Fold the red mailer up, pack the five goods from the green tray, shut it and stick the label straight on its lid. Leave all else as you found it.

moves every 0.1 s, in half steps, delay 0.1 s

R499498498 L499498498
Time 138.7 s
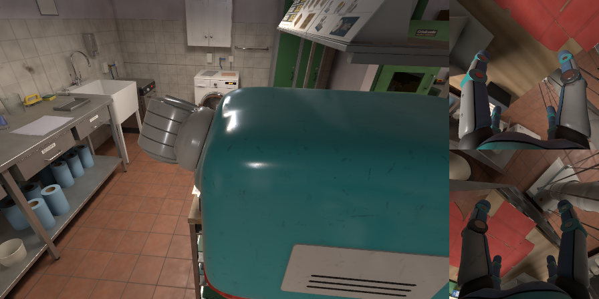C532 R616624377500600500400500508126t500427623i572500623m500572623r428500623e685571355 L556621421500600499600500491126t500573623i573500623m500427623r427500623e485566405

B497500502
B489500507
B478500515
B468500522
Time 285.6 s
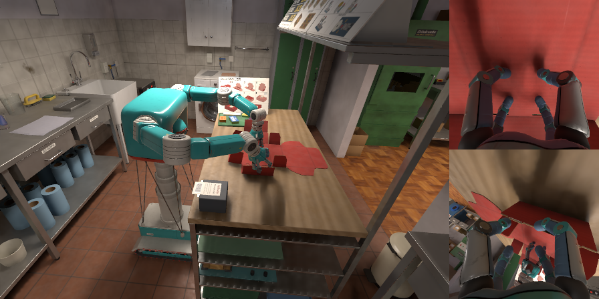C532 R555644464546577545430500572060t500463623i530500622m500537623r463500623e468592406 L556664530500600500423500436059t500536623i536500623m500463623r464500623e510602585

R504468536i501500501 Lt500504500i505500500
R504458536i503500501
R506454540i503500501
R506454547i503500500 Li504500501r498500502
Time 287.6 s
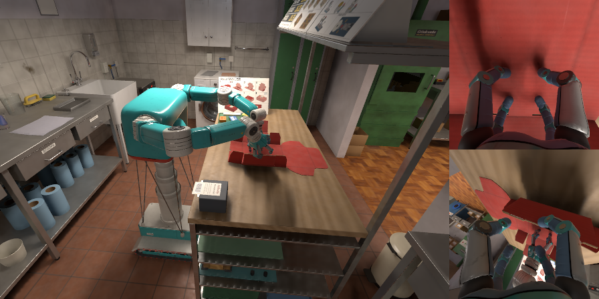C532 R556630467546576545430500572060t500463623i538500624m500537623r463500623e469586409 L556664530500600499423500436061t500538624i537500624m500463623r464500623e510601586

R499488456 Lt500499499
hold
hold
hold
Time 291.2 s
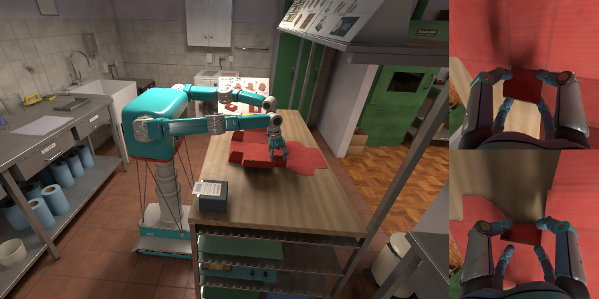C532 R582654487525596489440524576055t500466623i534500623m500534623r466500623e497601477 L588652550526597497425518436055t500534623i534500623m500466623r466500623e510600586

hold
hold
L498498501
hold
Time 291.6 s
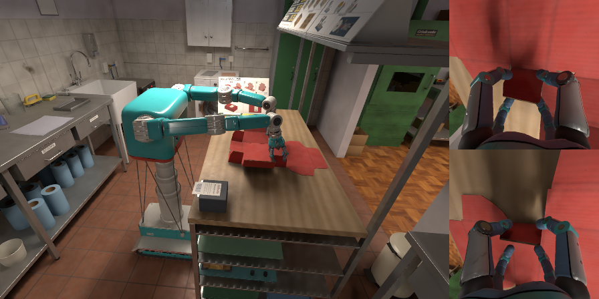C532 R582654487525596489440524576055t500466623i534500623m500534623r466500623e497601477 L588652550526597497425518436055t500534623i534500623m500466623r466500623e510600586

L498496501
L498496501
hold
hold
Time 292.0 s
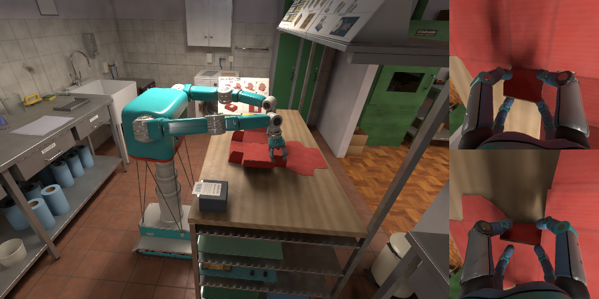C532 R582654487525596489440524576055t500466623i534500623m500534623r466500623e497601477 L588652550526597497426518436055t500534623i534500623m500466623r466500623e510600586

Rt500504500i496500500m500495500r504500500 Lt500495500i495500500m500505500r505500500
hold
Rt500504500i496500500m500495500 Lt500495500m500505500r505500500
Rt500504500i496500500m500495500r504500500 Lt500495500i495500500m500505500r505500500
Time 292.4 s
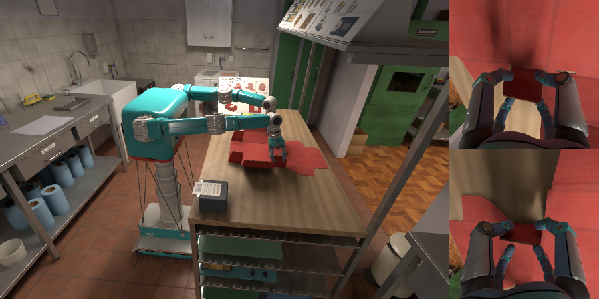C532 R582654487525596489440524576048t500470623i531500623m500531623r469500623e497601477 L588652550526597497426518436048t500530623i530500623m500469623r470500623e510600586

Rt500504500i496500500m500495500r504500500 Lt500495500i495500500m500505500r505500500
Rt500504500i496500500m500495500 Lt500495500m500505500r505500500
Rt500504500i496500500m500495499r504500500 Lt500495500i495500500m500505500r505500500
Rt500504500i496500500m500495499r504500500 Lt500495500i495500500m500505500r505500500
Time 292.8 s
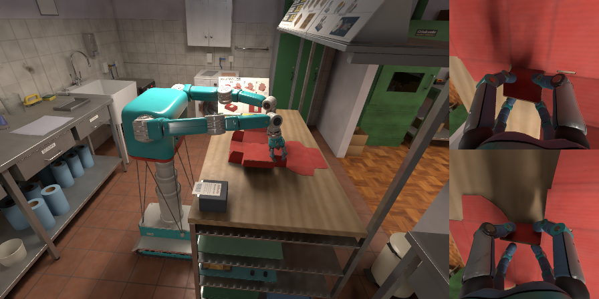C532 R582654487525596489440524576038t500474623i527500623m500526623r473500623e497601477 L588652550526597497425518436037t500525623i525500623m500475623r475500623e510600586

Rt500504500i496500500m500495500 Lt500495500i495500500m500505500r505500500
Rt500504500i496500500r504500500 Lt500495500i495500500m500505500r505500500
Rt500504500i496500500m500496500r504500500 Lt500495500i495500500m500505500r505500500
Rt500504500i496500500m500495500r504500500 Lt500495500i495500500m500505500r506500500
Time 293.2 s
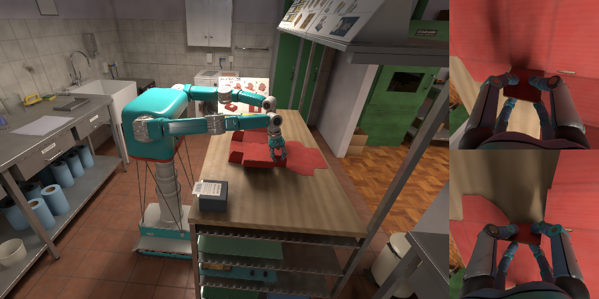C532 R582654487525596489440524576028t500479623i522500623m500521623r477500623e497601477 L588652550526597497425518436025t500518623i520500623m500480623r480500623e510600586

Rt500504500i496500500m500495500r504500500 Lt500495500i495500500m500505500r506500500
Rt500504500i496500500m500495500r504500500 Lt500495500i495500500m500505500r506500500
Rt500504500i496500500m500495500r504500500 Lt500495500i495500500m500505500r506500500
Rt500505500i495500500m500495500r504500500 Lt500495500i495500500m500506500r506500500
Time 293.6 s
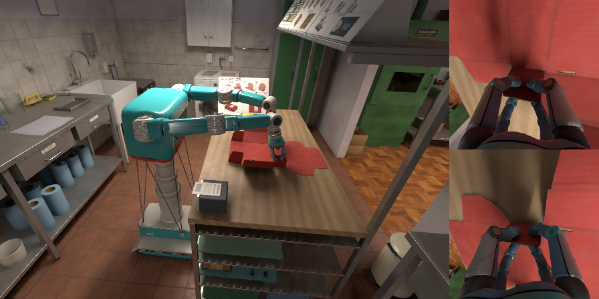C532 R582654487525596489440524576018t500484623i518500623m500515623r481500623e497601477 L588652550526597497425518436014t500512623i515500623m500485623r486500624e510600586

Rt500505500i495500500m500495500r504500500 Lt500495500i495500500m500506500r506500500
Rt500505500i495500500m500495500r504500500 Li495500500m500506500r507500499
Rt500505500i495500500m500495500r504500500 Lt500500499i494500500m500501499r501500499
Rt500505500i495500500m500494500r504500500 Lt500501499i494500499
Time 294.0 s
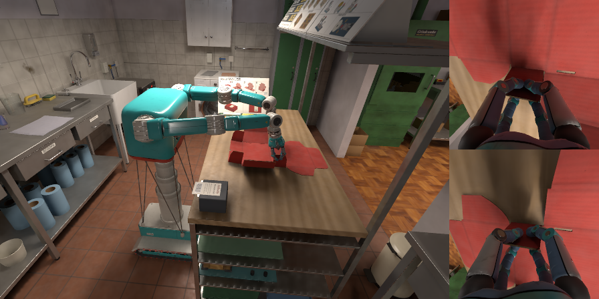C532 R582654487525596489440524576008t500489623i513500623m500510624r485500623e497601477 L588652550526597497426518436007t500509624i510500624m500489625r490500625e510600586

Rt500500499i495500500m500499499r504500500 Lt500492496i491500495m500511494r512500494
Rt500499499i495500500r505500500 Lt500482490i479500484m500525484r526500483
Ri499500499r505500500 Lt500475482i469500472m500535472r536500470
Ri500500499r505500500 Lt500475481i467500469m500535470r536500468
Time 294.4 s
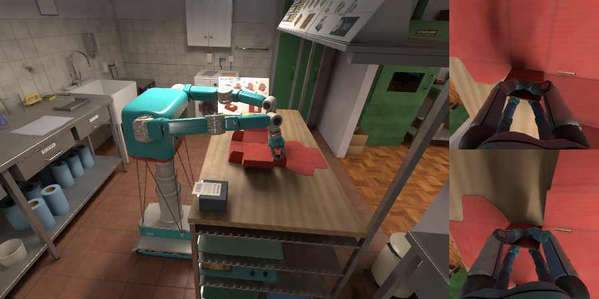C532 R582654487525596489440524576007t500489623i510500624m500510624r490500623e497601477 L588652550526597497425518436002t500507623i508500623m500491623r492500623e510600586

Rt500506497i490500494m500490495r508500495 Lm500534471
Rt500516491i475500484m500477485r520500485 Lm500533472
Rt500523484i465500472m500467474r530500474
Rt500524482i465500469m500466470r532500471 Li467500469
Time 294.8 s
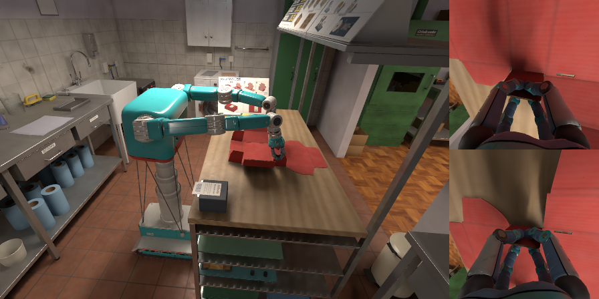C532 R582654487525596489440524576004t500491622i508500623m500508623r492500622e497601477 L588652550526597497425518436001t500507622i507500623m500492622r493500623e510600586

Rt500522483i466500470
Rt500521484i467500471
hold
hold
R495488494498500494500 L493494498502500496500
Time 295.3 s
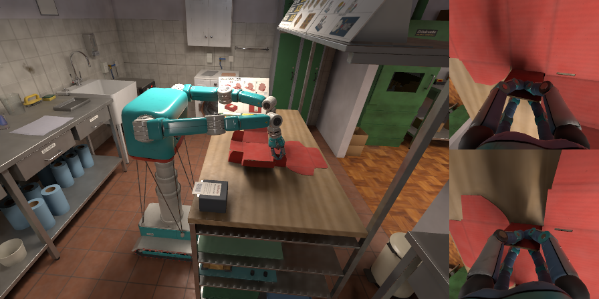C532 R582654487525596490440524576002t500493621i507500622m500508623r492500622e497601477 L588652550526597497425518436001t500507622i508500623m500492623r493500623e510600586

R482486489498500491500 L482492494501500492500
R468486485497500487500e492440402 L468490491500498487500
R459488486497500484500 L460490490500498484500
R452490484497500479500 L453490488499500480500
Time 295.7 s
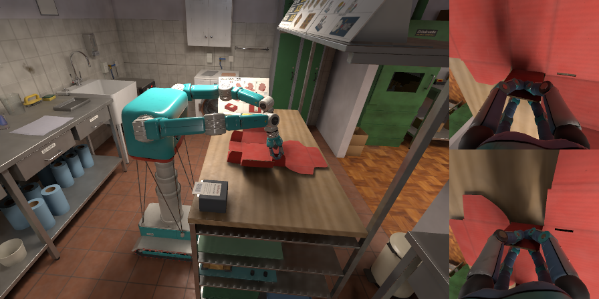C532 R579652486531595489441528575002t500493621i507500622m500508622r492500622e497592461 L585651548531595496426522436001t500507622i507500623m500492623r493500623e511596596

R446492480498500473500 L444492485498500473500
R445492482498500470500 L443494486498498470500
R446494486497500469500 L444496487498498470500
R451498489497500466500 L452502491497500469500t500477482i466500468
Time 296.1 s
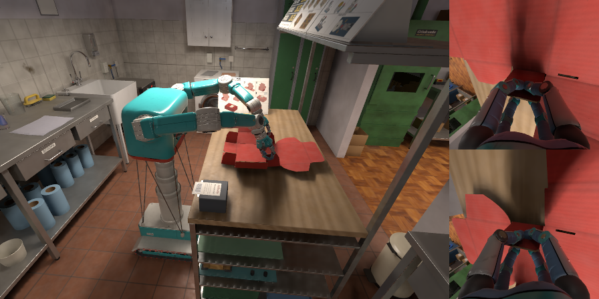C532 R567651482551585488448541574002t500493621i507500622m500508622r492500622e489579441 L573650545551586495433536435001t500506622i507500623m500492623r493500623e510586610

R458502494498500467500e481478474 L458504494498500467500
R465506499497500469500i467501472r532501471 L463508500498500467500e497492508
R472508501497500469500 L469510501498500470500
R474508501498500470500 L473510502496500471500
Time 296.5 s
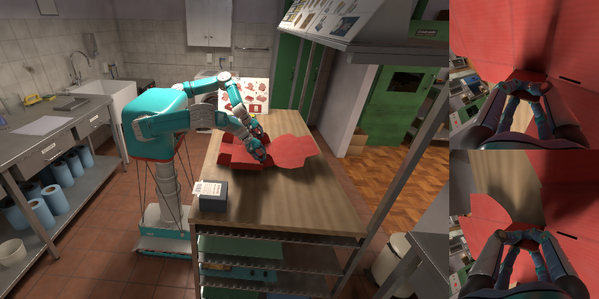C532 R559652482567573487457553573001t500493621i507500622m500508622r492500622e487576438 L565651544569572493442548435001t500506622i507500623m500492623r493500623e509585612

R474510501498500470500 L473514502496500471500
R474514501498498470500 L474520504498498473500
R477518501498498473500 L476524502499498474500
R484518500500500484500 L483524502500500484500
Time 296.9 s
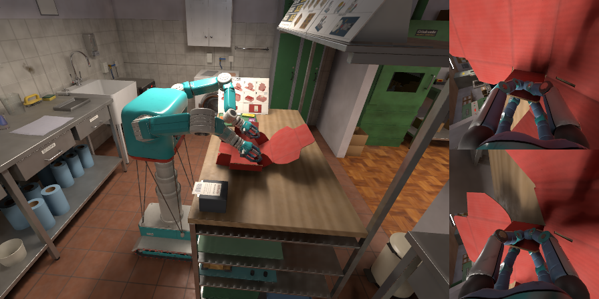C532 R554653482583554487470562572001t500493621i507500622m500508622r493500622e487581435 L560651544583554491455558433001t500506622i507500623m500492623r493500623e510587612

hold
Rt500520485i467501472m500467470r531501471 Lt500476482i467500470m500534470
R499514498500500503500i468501472r531501471
Ri468501472r531501471
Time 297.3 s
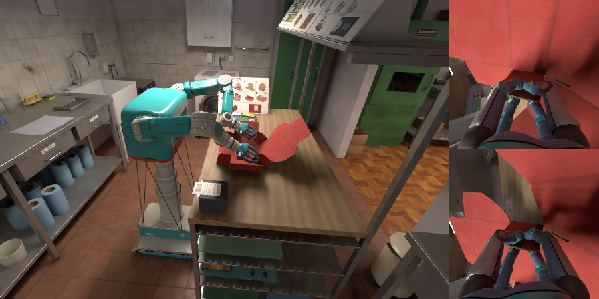C532 R552653483587547488475565572001t500493621i507500622m500507622r493500622e488583435 L558652544588546490460562432000t500506622i507500623m500492623r493500623e510590612

Ri468501472r531501472
R502512499i468501472r531501472
R504510499i468501472r531501471 L504512502
R509504498i468501472r531501471 L508506501
R519504497i468502472r531501471 L518504500
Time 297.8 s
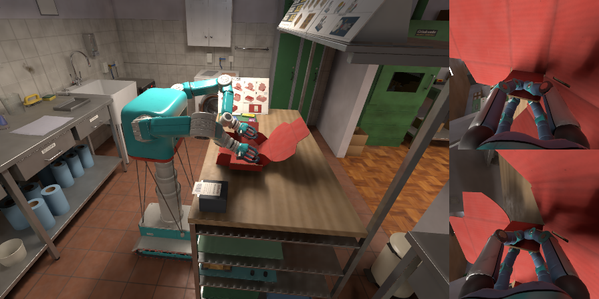C532 R552653483588547488475565572001t500493621i507500622m500507622r493500622e488584435 L558652544588547490460562432000t500506622i507500623m500492623r493500623e510590612

R527504498i468502472r531502471 L528504499
R523504496i468502473r531502471 L524506500
Ri468502472r531502471 L511506501
R504506499i468502473r531502471
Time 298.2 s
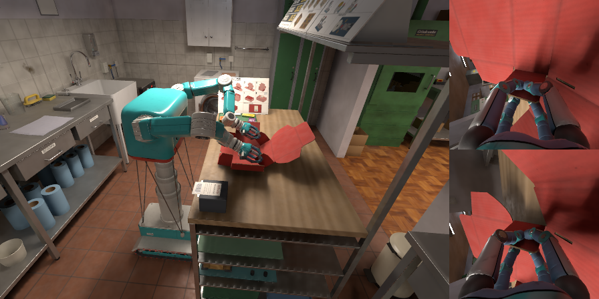C532 R556653482587548488475565572001t500493621i507500622m500507622r493500622e488583435 L562651544587548490459561433001t500506622i507500623m500492623r493500623e510589612

Ri468502472r531502471
Ri468502472r531502471
Rt500518487i470502476m500469473r529502475
Rt500509495i485501491m500484490r515501491
Rt500499500i501500500m500501500r499500500
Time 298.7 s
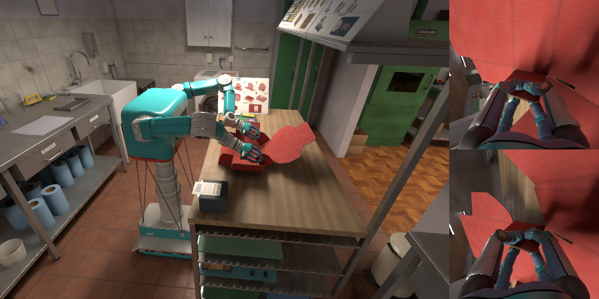C532 R556653482587548488474565572001t500493621i507500622m500507622r493500622e488584435 L562651544587548490459561433001t500506622i507500623m500492623r493500623e510589612

Rt500498500i502500500m500502500r498500500
Rt500497500i503500500m500503500r497500500 L503506500
Rt500497499i504500500m500504500r497500499
Rt500492500i509500500m500509500r492500500
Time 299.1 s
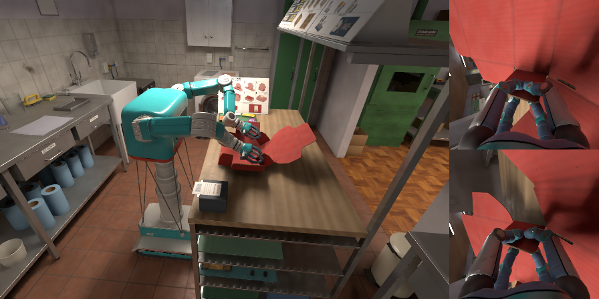C532 R557653482587548488475565572007t500489622i510500623m500510622r489500623e488584435 L563651544587548490459561433001t500506622i507500623m500492623r493500623e510589612

R500500500t500492501i510500500m500510500r492500500
Rt500495502i507500501m500507501r494500501
Rt500498501m500503501
hold
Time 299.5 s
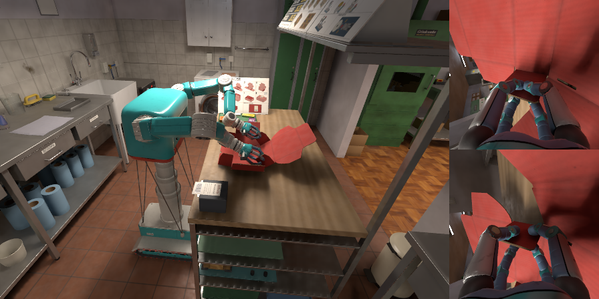C532 R557654482587548488474565572023t500482623i519500623m500519623r482500623e488584435 L563651544587548490459561433001t500506622i507500623m500492623r493500623e510589612

R502498499499500511500
R504496499500498524500i499500500
R504494499501498531500e492464509
R503494500500498534500
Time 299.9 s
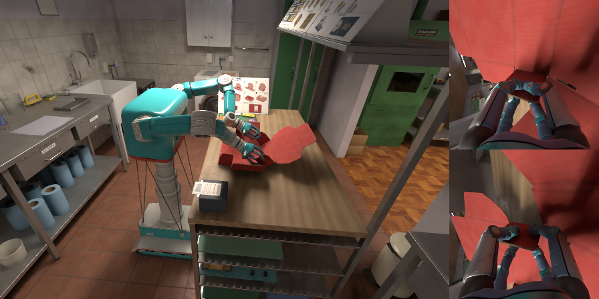C532 R557654482581558488466561572024t500482623i519500623m500519623r482500623e488582435 L563651544587548490459561433001t500506622i507500623m500492623r493500623e510589612

R503496500500498534500
R504496499500498534500
R506496498500498534500
R506496500500496534500
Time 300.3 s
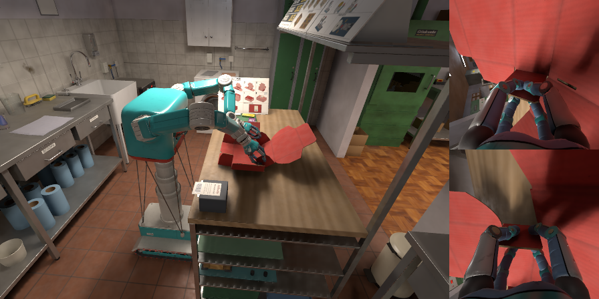C532 R558654481561579489449549571024t500482623i518500623m500519623r482500623e486574439 L563651544587548490459561433001t500506622i507500623m500492623r493500623e510589612

R504498499500496534500
R504498499500498534500
R504498499499498535500
R506498500499496535500
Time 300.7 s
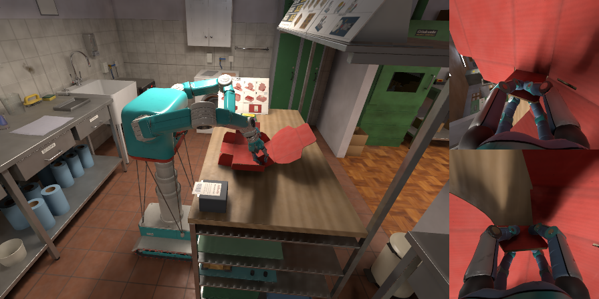C532 R559654481541591490438536570024t500482623i518500623m500519623r482500623e488575441 L563651544587548490459561433001t500506622i507500623m500492623r493500623e510589612

R506498500500496534500
R504500499500498534500e519526534
R504500499499498533500
R506500500499498533500
